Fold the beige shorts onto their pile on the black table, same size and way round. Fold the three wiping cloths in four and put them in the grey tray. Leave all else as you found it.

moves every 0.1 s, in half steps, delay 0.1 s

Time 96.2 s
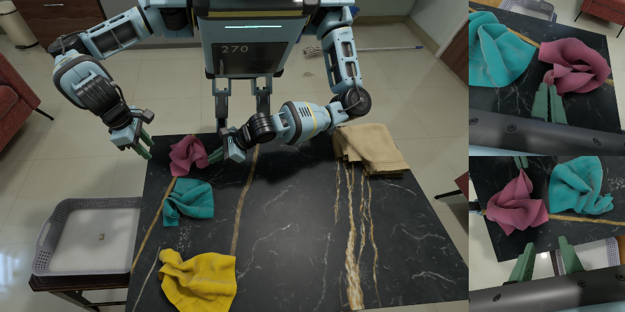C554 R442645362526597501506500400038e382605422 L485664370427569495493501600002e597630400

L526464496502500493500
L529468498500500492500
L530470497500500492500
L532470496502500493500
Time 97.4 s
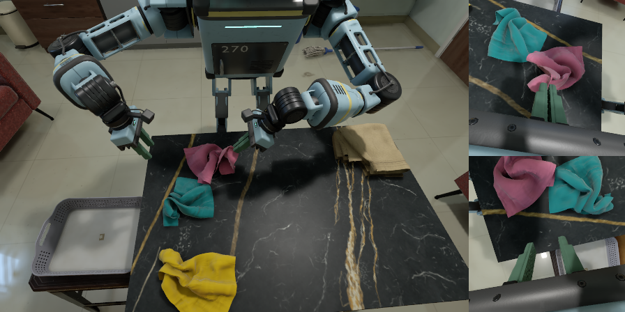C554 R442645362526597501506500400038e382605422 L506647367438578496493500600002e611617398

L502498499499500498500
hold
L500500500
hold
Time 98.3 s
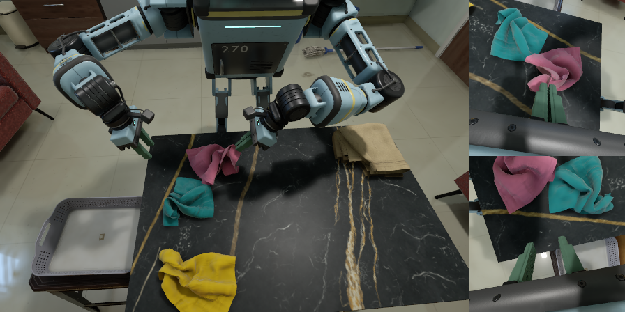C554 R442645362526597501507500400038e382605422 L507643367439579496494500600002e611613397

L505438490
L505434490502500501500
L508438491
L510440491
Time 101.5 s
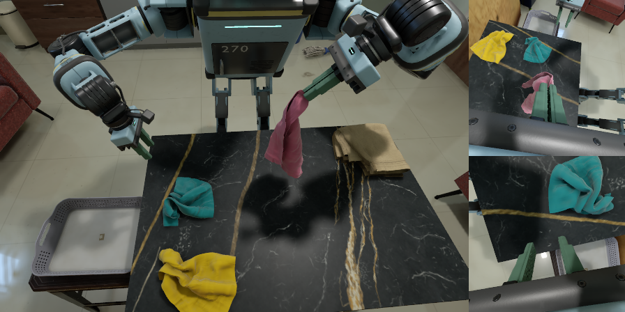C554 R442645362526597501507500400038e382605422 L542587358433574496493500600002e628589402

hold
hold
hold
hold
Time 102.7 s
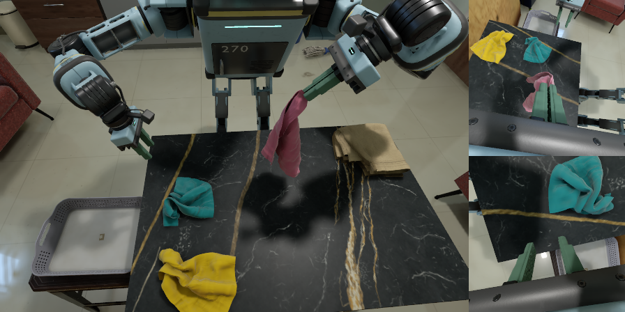C554 R442645362526597501506500400038e382605422 L542587358433574496493500600002e628589402

hold
hold
hold
hold
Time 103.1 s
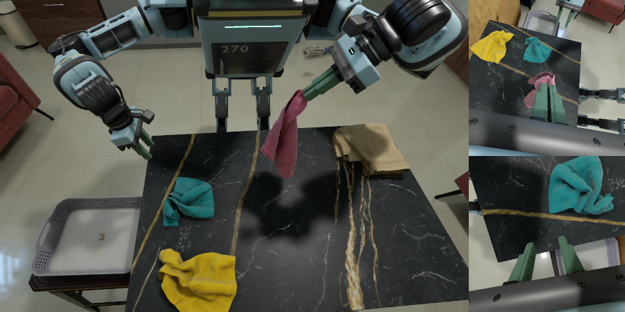C554 R442645362526597501506500400038e382605422 L542587358433574496493500600002e628589402

hold
hold
hold
hold
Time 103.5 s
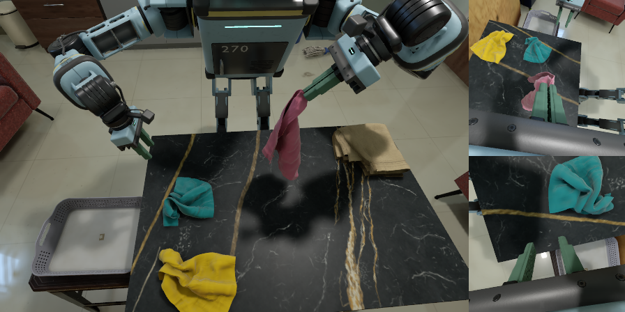C554 R442645362526597501506500400038e382605422 L542587358433574496493500600002e628589402

hold
hold
hold
hold
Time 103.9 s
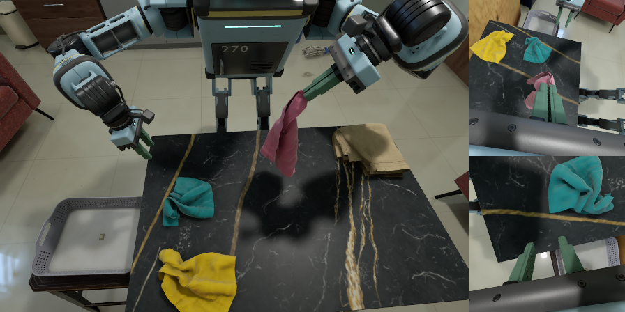C554 R442645362526597501506500400038e382605422 L542587358433574496493500600002e628589402

hold
hold
hold
hold
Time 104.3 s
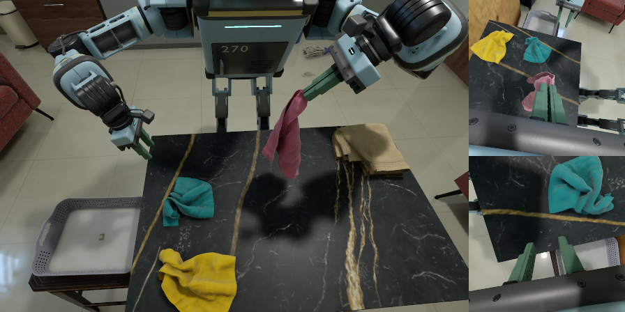C554 R442645362526597501506500400038e382605422 L542587358433574496493500600002e628589402

hold
hold
hold
hold
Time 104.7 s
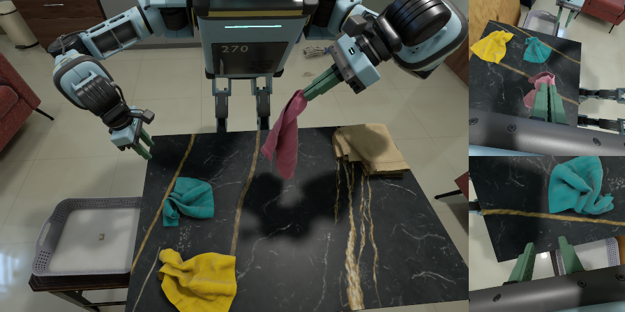C554 R442645362526597501506500400038e382605422 L542587358433574496493500600002e628589402

hold
hold
hold
hold
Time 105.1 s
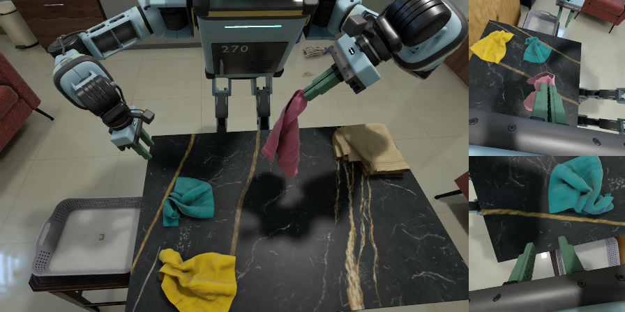C554 R442645362526597501506500400038e382605422 L542587358433574496493500600002e628589402

hold
hold
hold
hold
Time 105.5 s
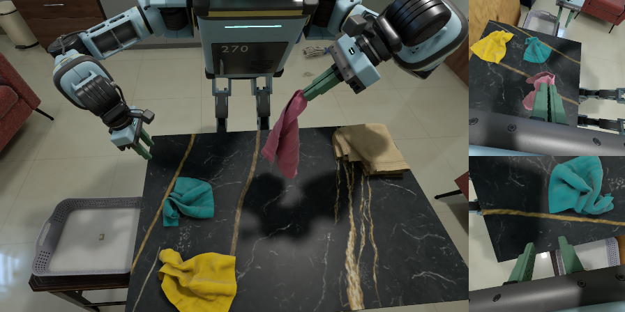C554 R442645362526597501506500400038e382605422 L542587358433574496493500600002e628589402

hold
hold
hold
hold
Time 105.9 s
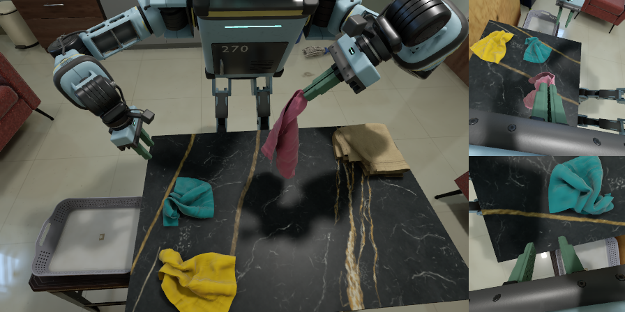C554 R442645362526597501506500400038e382605422 L542587358433574496493500600002e628589402

hold
hold
hold
hold
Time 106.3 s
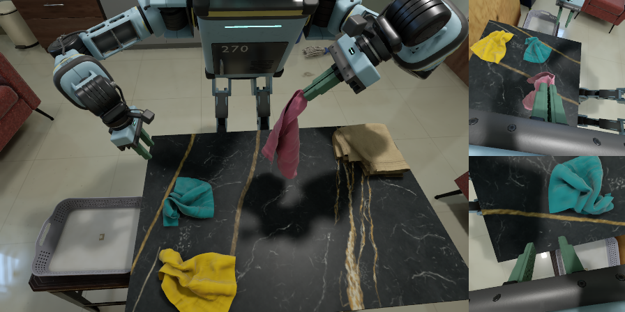C554 R442645362526597501506500400038e382605422 L542587358433574496493500600002e628589402

hold
hold
hold
hold
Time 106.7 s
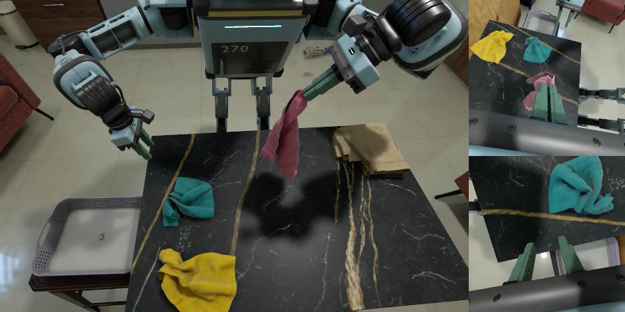C554 R442645362526597501506500400038e382605422 L542587358433574496493500600002e628589402

hold
hold
hold
hold
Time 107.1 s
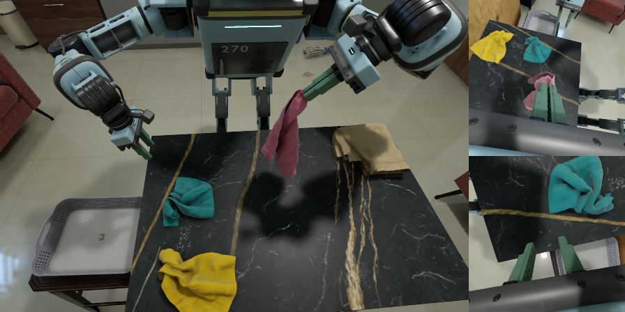C554 R442645362526597501506500400038e382605422 L542587358433574496493500600002e628589402

hold
hold
hold
hold
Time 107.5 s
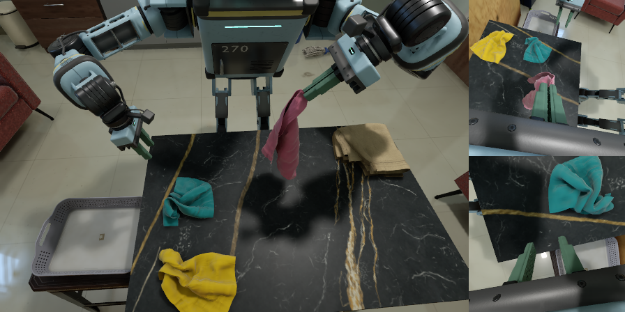C554 R442645362526597501506500400038e382605422 L542587358433574496493500600002e628589402

R502500499501500498500
R504498501 L500500500500502500500
R509498502501500496500 L500500500500506500500
R513496500500500494500 L500498500499512498500
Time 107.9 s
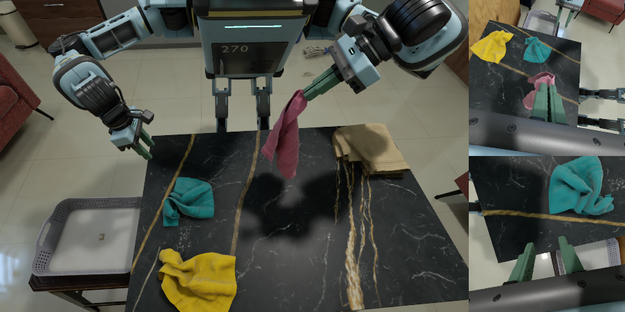C554 R442645362527596502506500400038e383605422 L542587358433574497495500600002e627589401

R519496501502500491500 L499498502499514498500
R523494501500500487500 L499500502499518498500
R526494503500500485500 L501500502499520496500
R528492502500500485503e500498500 L501500502499522496500
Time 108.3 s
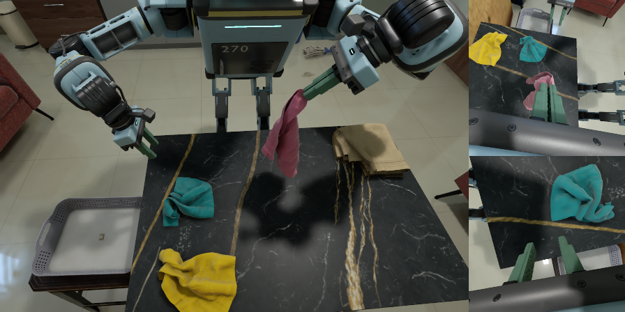C554 R447644362534594502506500400038e383606422 L542587359434575504506500600002e624589399

R530494501502500485500 L501500502499522496500
R532494501502500485500 L501500504499522496500
R530494501502500485500 L501498504499522496500
R530494501500500485500 L501498502499522496500
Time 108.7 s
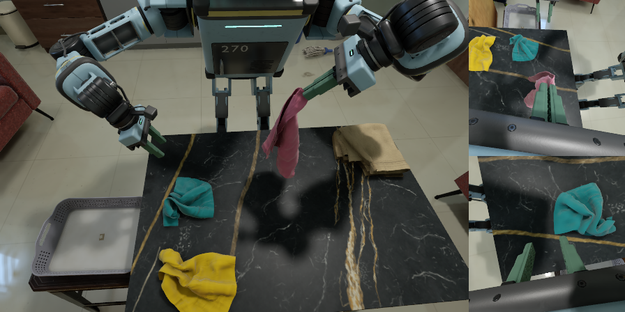C554 R453643362544590503506500400041e383607422 L542586359438577514522501597002e620587397

R532496503502498485500 L499500502499522496500
R532496501502498485500 L499500504499522498500
R532494501502500485500 L501500504499522496500e483490493
R532496501500502485503 L502500501499522496500e486478494
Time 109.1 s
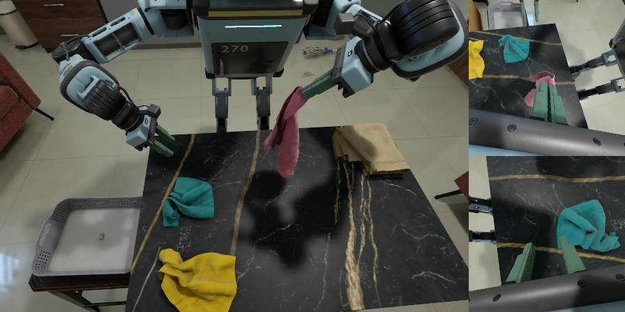C554 R460642363554584504507500400041e384609421 L542586360443579523538501592002e616586395

R532496503500500485500 L501498502499522496500e491468498
R532496503502500485500 L501498504497522497500e491470498
R532496503502500485500 L501500504497520497500e491472498
R532496503500500485500 L501500502499522498500e489468499
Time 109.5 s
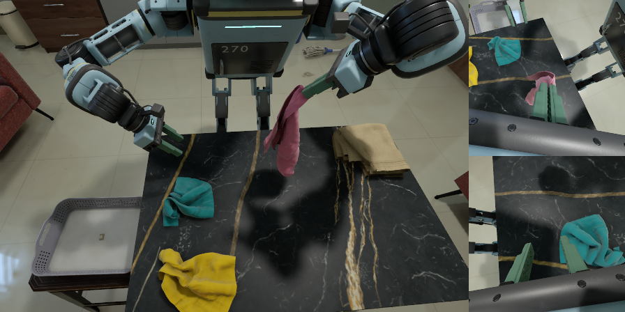C554 R467641363563578505507501400044e385611420 L543586360449581531553501585002e614579394

R534498502500500485500 L502500501501522496500
R534496502502500485500 L501496502499522496500e484472496
R534496502502500485500 L501498502497522497500e486470502
R534498502502500485500 L502500501498522499500e488472502
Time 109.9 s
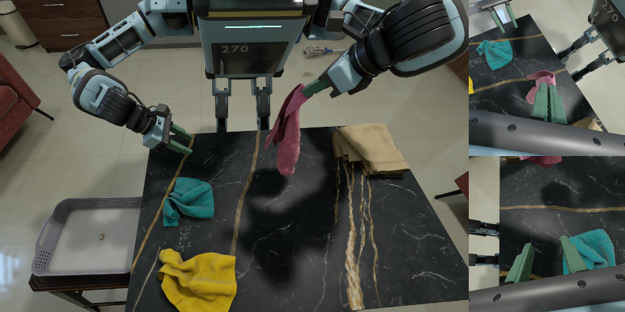C554 R474640364571570505507500400044e387614420 L543586361457582538566500575002e610573394

R535500504502500485500 L502502501498522499500e485474500
R534496502501500483500 L501496502496522499500e486470502
R535498504501500483500 L501502504497522497500e484476501
R535496504499500484500 L501498504498522499500e484476501
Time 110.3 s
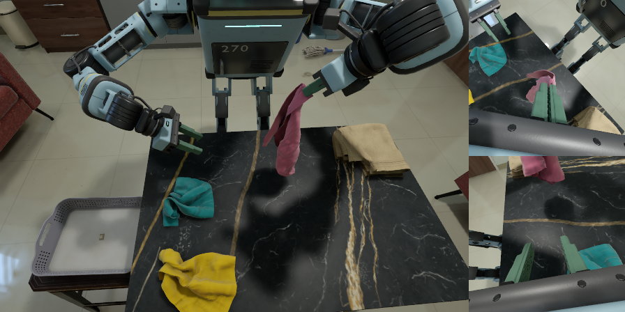C554 R482640364579561506507501400044e389618419 L543586361464583543578501563002e607567394

R537498504501500483500 L501498502498522499500e482476501
R537500504501500483500 L502498501496522499500e484474503
R537500504502500485500 L501500502495522497500e482474503
R537500505502500485503 L501498502497522497500e480476504
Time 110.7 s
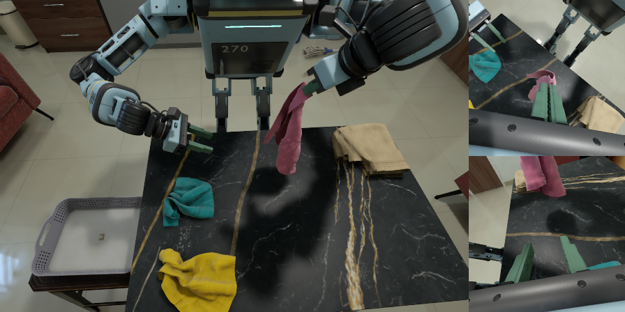C554 R490639365586551506507500400044e392623418 L543586362473585546587501549002e604562395

R537502505501500483500 L501500504498522499500e482478503
R537500504501500483500 L501498504498522499500e483476505
R537500505501500483500 L501500504498522499500e483476505
R537500505499500484500 L501498502498522499500
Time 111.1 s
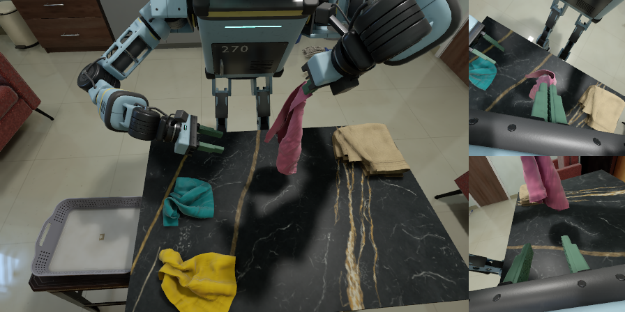C554 R498639366591540507507501400047e395628418 L544585362482586548594501534002e599557395

R537502505500500485500 L501500502495522497500e482484503
R539502505502500485500 L501500502495520497500e483480505
R537502505502500485500 L501498504498520499500e483476507
R533500505502502485500 L501498502498518499500e483478507
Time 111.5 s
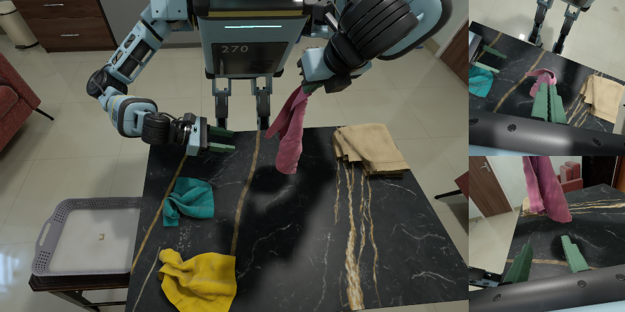C554 R506640368595529507508500400047e400634418 L544585363490588547598501519002e596553396

R526502505501502489500 L501500502498516499500
R520502502500500492500 L501500502499512498500e489490503
R513502502500500494500 L500498500500508500500
R509502502 L500500500498504501500
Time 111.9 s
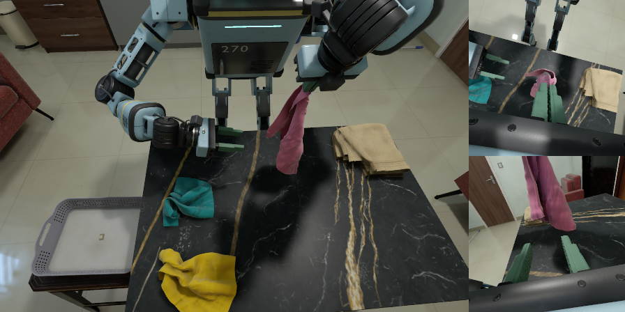C554 R512640369597522507507500400047e403638418 L544585363496588547600500508002e593550397

hold
hold
hold
hold
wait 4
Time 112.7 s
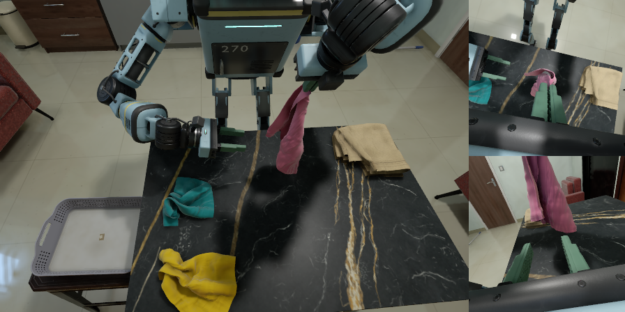C554 R512640369598521507507500400047e404639418 L544585363496588547600500507002e594550397

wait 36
R502498499
R504494499500498500500
R508488498500496500496
R514482498500492500500
R520476498499490498496
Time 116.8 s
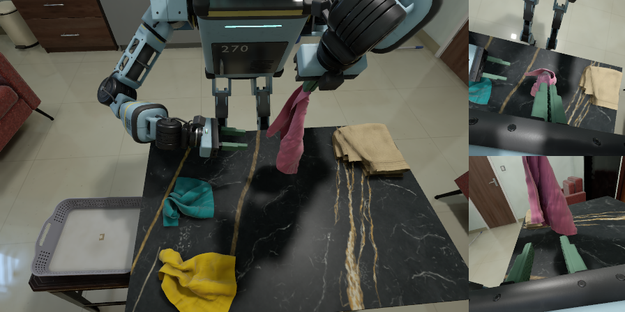C554 R514638368597521510510500400043e405638416 L544585363496588547600500507002e594550397

R524472497499488498500
R525476499500488500500
R528484502500490500500
R530492503500490500500
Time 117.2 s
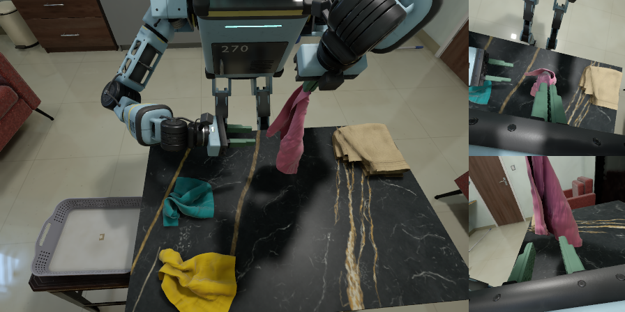C554 R520633368596520518518500402039e411637410 L544585363496588547600500507002e594550397

R530496503
R530498503500498500497
R533502507
R534504509
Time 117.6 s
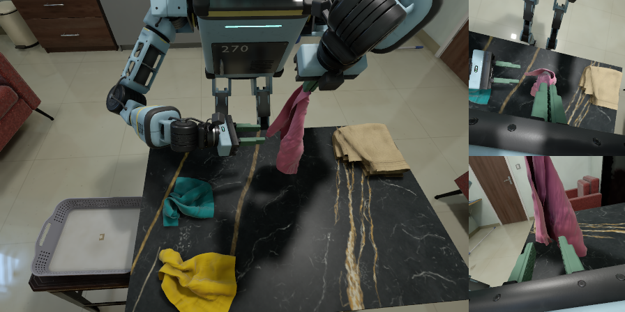C554 R526633369596520521521500402036e416638407 L544585363496588547600500507002e594550397

R525506505
R514504504
R507502502
hold
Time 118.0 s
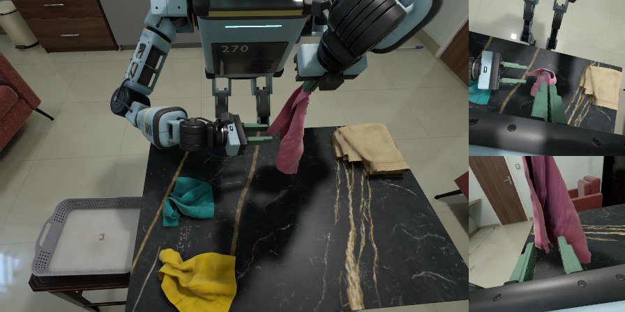C554 R530633370596520521521500402036e419639406 L544585363496588547600500507002e594550397

R500500500
hold
R500500500500500500492
hold
R500500500
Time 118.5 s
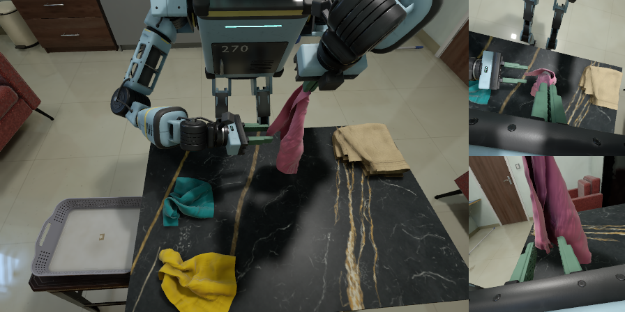C554 R530633370596520521521500402028e419639406 L544585363496588547600500507002e594550397

hold
R500500500500500500491
hold
R500500500500500500491
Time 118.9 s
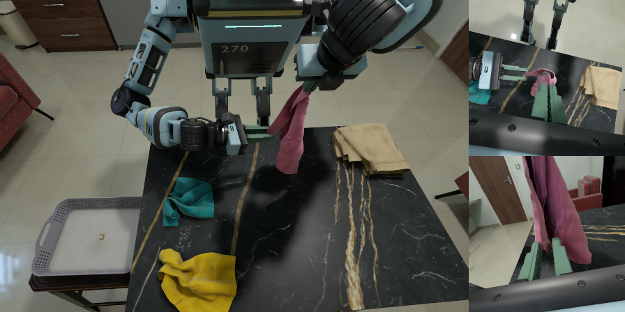C554 R530633370596520521521500402019e419639406 L544585363496588547600500507002e594550397

hold
R500500500500500500491
hold
hold
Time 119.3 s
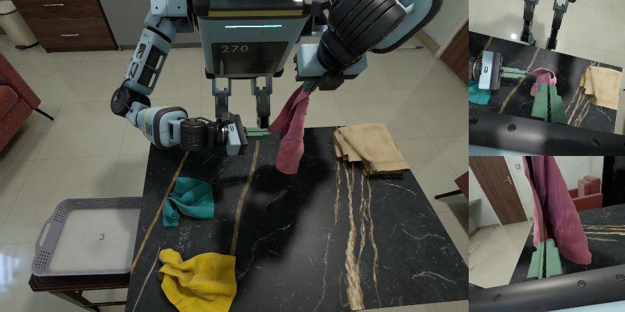C554 R530633370596520521521500402002e419639406 L544585363496588547600500507002e594550397

hold
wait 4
R498500499499500502500 L500500500500498500500
R496498499499502504500 L502500501498496499500
R491496498500502506500 L507500502496490499500
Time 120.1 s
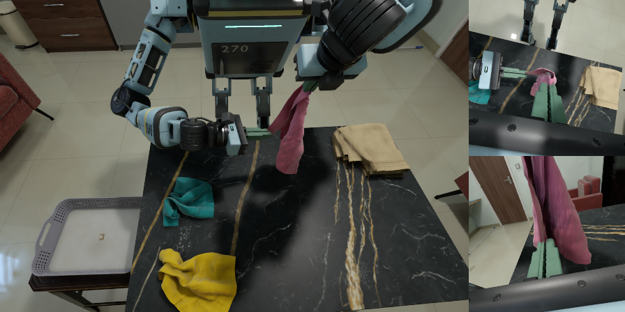C554 R530633370596522520521500402002e418638406 L544585363496588546600500508002e594550397

R489496497498502509500 L509500502494482500500e525486513
R486494496497502511500 L511502503491478498500
R484492494498504513500e479466487 L511502503491476498500
R484492494498504515500e481464487 L511502503491474498500
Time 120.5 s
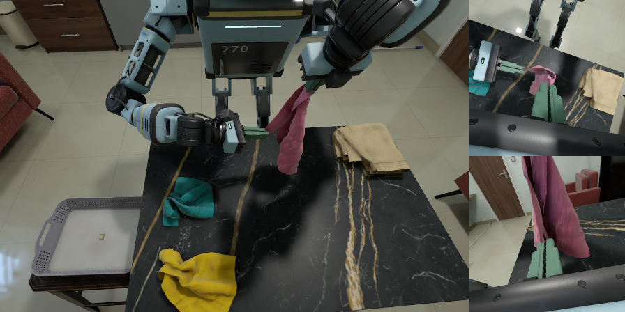C554 R527632369594528518519500402002e414633404 L546586364491591541598500521002e601547401

R484492494496502516500 L511504501491474498500
R484492494496502516500 L511506501491476498500
R484490494498504515500 L511504501489476499500
R484488494498504515500 L511504501489474499500
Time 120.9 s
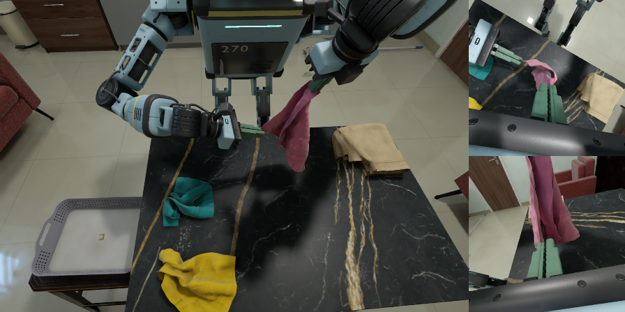C554 R524631368591539515517500401002e411627401 L548587364486593533592501539002e608545404

R486488496498502513500 L511506501491474498500
R486488496498502513500 L511506501491474497500
R484488494496504516500 L510506499491474497500
R484488494497502518500 L508506500493474498500e526506511
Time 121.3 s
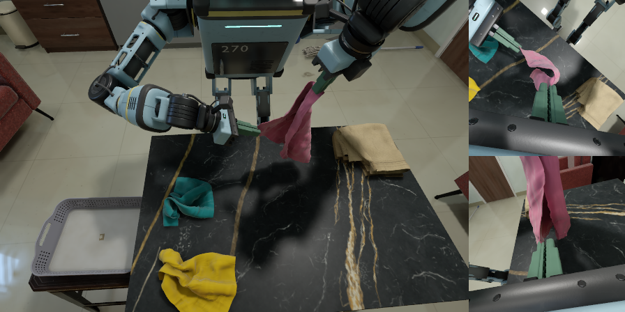C554 R520628367586549512514500401002e410621399 L551588364482596522583503556002e614544409

R486488496499502517500 L509506502495474497500e526516505
R486488496498502520500 L509508502496474495500e521516502
R484486496498504521500 L508510500496474495500e516508504
R484484494498504521500 L506512500496474495500e516510504
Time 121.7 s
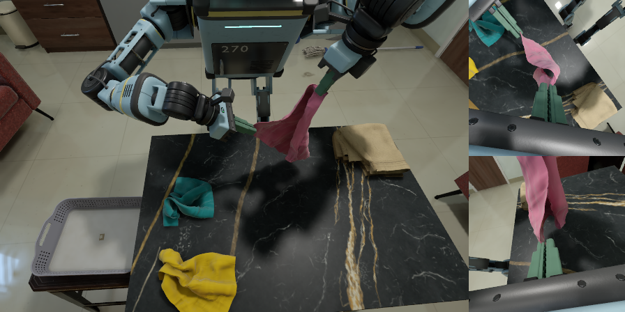C554 R517625366579561510512500401002e409614396 L552590365481597515570503571002e619546409

R484482494498502521500 L507512502498474494500e515514500
R484482496498502521500 L507512502498474494500
R484482496498504520500 L508514500499474496500
R484482496498504520500 L508516500499474496500e512506505
